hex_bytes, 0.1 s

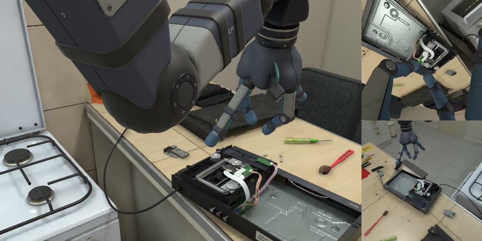R 135 248 545, -2 98 22, -59 -19 78, 17, tips 0 -18 147, 111 0 133, 0 15 147, -111 0 133. Base. Camera 482, 0 41 91, 100 0 0

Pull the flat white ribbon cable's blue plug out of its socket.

8077F3841800800800E66800806811800800800800839820800800800800800800
